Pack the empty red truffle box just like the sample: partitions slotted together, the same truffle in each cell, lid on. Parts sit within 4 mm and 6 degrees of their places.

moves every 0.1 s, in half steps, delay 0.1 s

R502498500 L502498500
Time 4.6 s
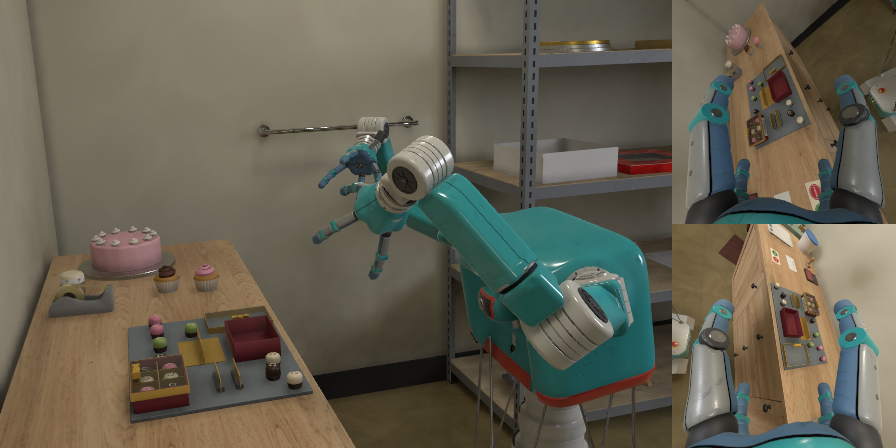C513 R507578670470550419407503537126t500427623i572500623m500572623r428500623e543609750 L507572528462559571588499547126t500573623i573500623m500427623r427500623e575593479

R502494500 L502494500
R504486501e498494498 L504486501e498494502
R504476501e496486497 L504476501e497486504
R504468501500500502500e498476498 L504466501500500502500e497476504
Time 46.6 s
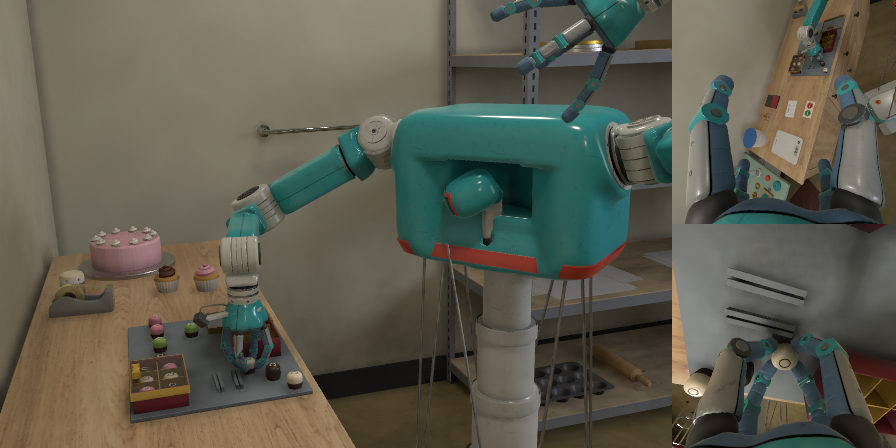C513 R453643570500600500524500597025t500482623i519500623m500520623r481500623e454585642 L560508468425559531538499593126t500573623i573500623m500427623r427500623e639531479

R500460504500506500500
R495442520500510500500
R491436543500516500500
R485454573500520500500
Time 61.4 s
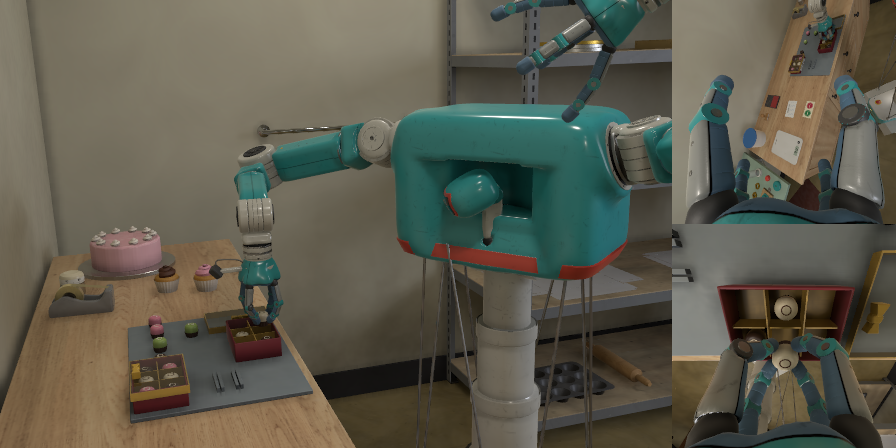C513 R457632602500600500548500587024t500483624i519500623m500520623r481500623e454566673 L560508468425559531538499593126t500573623i573500623m500427623r427500623e639531479

hold
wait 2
R504510500498500500500
R504520500
R502520502
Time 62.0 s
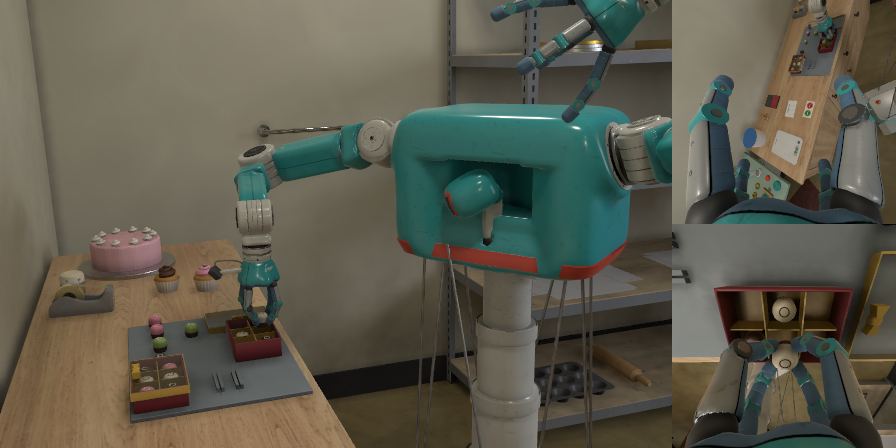C513 R457634602500600500549500587024t500483624i519500623m500520623r481500623e454568673 L560508468425559531538499593126t500573623i573500623m500427623r427500623e639531479

R502514500t500503498i497500499m500496498
R502506500t500501500i499500500m500499500r501500500
Rt500499500i501500500m500501500r499500500
R500498502t500498500i502500500m500502500r498500500
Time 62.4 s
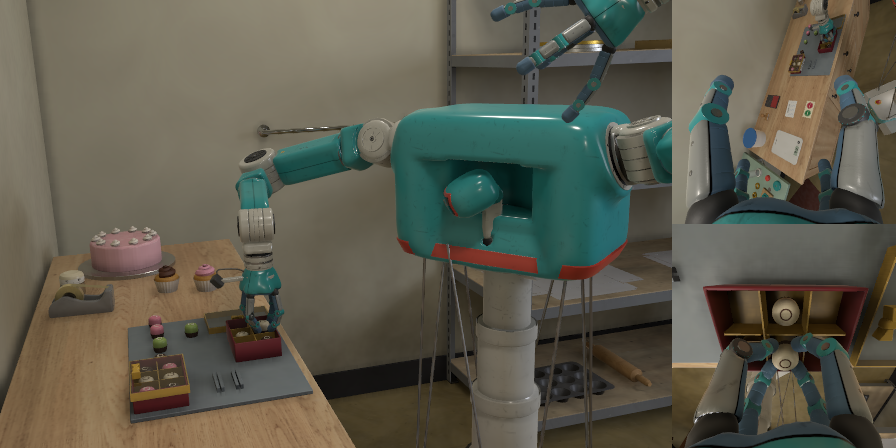C513 R457637602500600500548500587025t500482624i520500623m500520623r481500624e454569673 L560508468425559531538499593126t500573623i573500623m500427623r427500623e639531479

Rt500497500i503500500m500504500r497500500
Rt500497500i503500500r496500500
Rm500504500r497500500
Ri500500499
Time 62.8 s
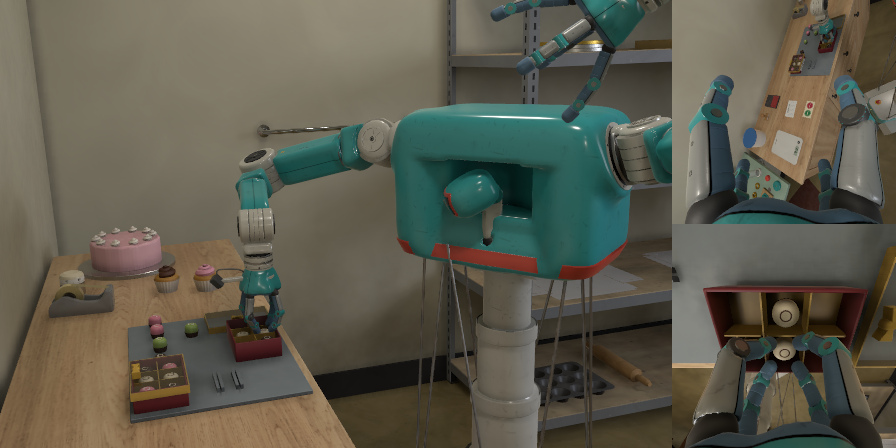C513 R457637602500600500549500587030t500479624i522500623m500522623r478500623e454569673 L560508468425559531538499593126t500573623i573500623m500427623r427500623e639531479

Rt500499500m500503500r498500500
Rr498500500
Ri500500501m500503501r498500500
Ri500500501r498500500
Rm500503501
Rt500498500
Rr498500501
Rm500503501
hold
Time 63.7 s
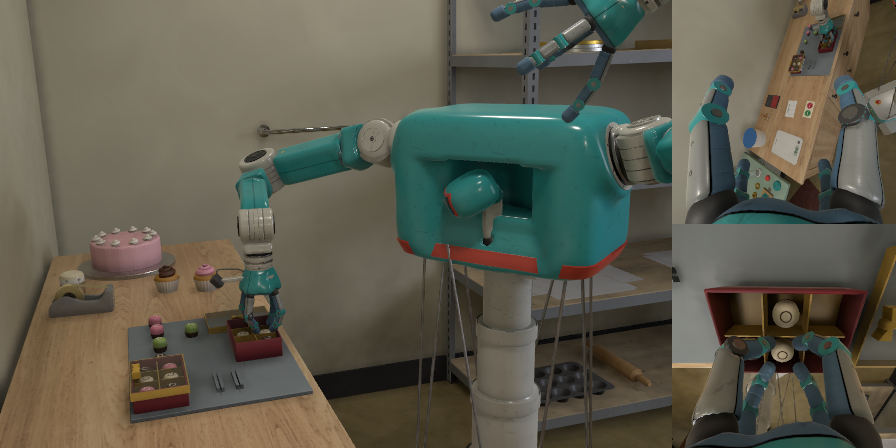C513 R457637602500600500549500587033t500478623i522500623m500524623r477500623e454569673 L560508468425559531538499593126t500573623i573500623m500427623r427500623e639531479

Rt500504500i496500500m500498501r503500500
R502498502t500505500i495500500m500489500r510500500
R504498504i495500500m500488500r511500500
R506498504t500505500i495500500m500494500r506500500
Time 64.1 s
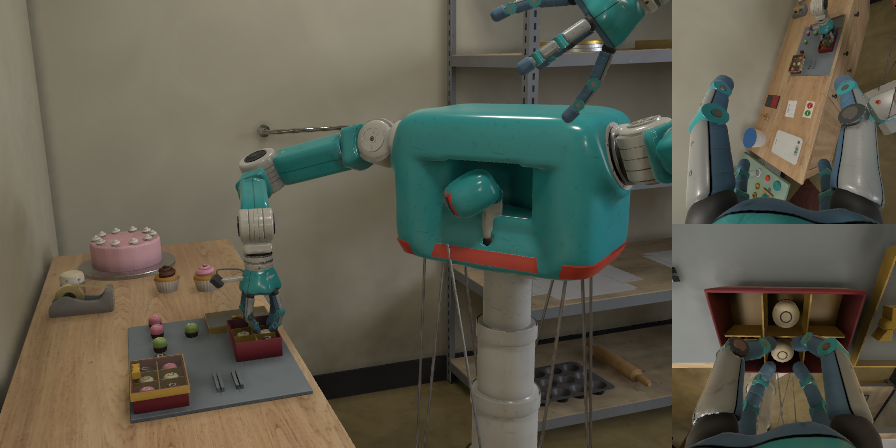C513 R457637602500600500548500587025t500482623i519500623m500520624r481500624e454569673 L560508468425559531538499593126t500573623i573500623m500427623r427500623e639531479

R506498502t500505500i495500500m500495500r505500500
R506500500t500503499i495500498m500495498r505500498
R504504498t500502500i497500500m500497500r502500500
R502504500t500503499i495500498m500495498r505500498
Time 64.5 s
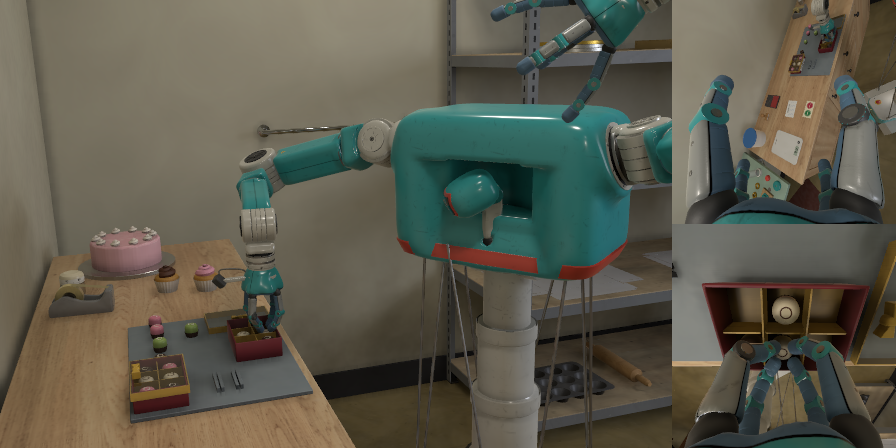C513 R458638602500600500548500587013t500487623i514500623m500513623r488500623e454570673 L560508468425559531538499593126t500573623i573500623m500427623r427500623e639531479

R502502502t500501500i500500501m500501500r499500500
R498502504m500501500
R494502504i501500501r498500501
R494496504r498500501
